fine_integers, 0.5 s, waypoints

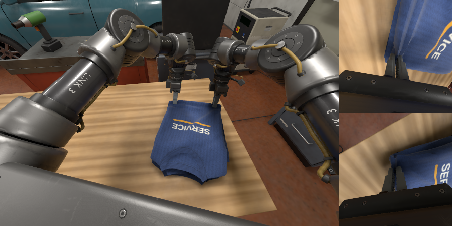R 605 -123 73, -29 -3 -96, -95 -9 29, 6. L 586 81 74, -29 -3 -96, -95 -8 29, 5. Base. Head 12 52. Camera 124 15 560, 61 12 -78, 20 -98 0
60494,-12281,7292,21484,-19627,-2879,584,58596,8078,7407,21446,-19693,-2855,454,0,0,0,2024,8989

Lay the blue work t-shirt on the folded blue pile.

60552,-12309,7116,21484,-19628,-2888,2084,58515,8092,7127,21490,-19703,-2951,1455,0,0,-1,2008,8989
